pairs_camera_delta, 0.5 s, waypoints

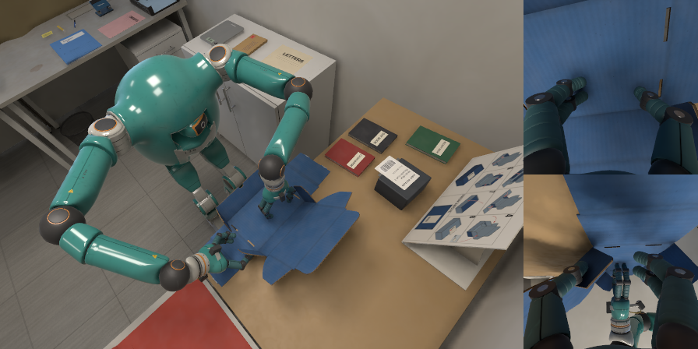R -69 225 856, 60 -8 79, -70 -53 48, 65, tips 0 -42 146, 12 40 147, -12 40 146. L 59 109 953, 14 55 83, 83 -52 21, 67, tips 0 43 146, 12 -42 146, -12 -41 146. Base. Camera 1678, -14 -54 -83

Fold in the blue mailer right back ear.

R: position x=+59 y=-46 z=+29 rotation rx=+0.5 ry=-0.1 rz=+0.0 grip=-3 thumb thumb_x=+0 thumb_y=+2 thumb_z=+0 index index_x=+0 index_y=+0 index_z=+0 middle middle_x=+0 middle_y=-1 middle_z=+0 | L: position x=+2 y=+4 z=+11 rotation rx=+0.5 ry=+0.3 rz=+0.3 grip=-4 thumb thumb_x=+0 thumb_y=-2 thumb_z=+1 index index_x=+0 index_y=+5 index_z=+1 middle middle_x=+0 middle_y=-1 middle_z=+1 | base forward=+0 left=+0 turn_left=+0.0
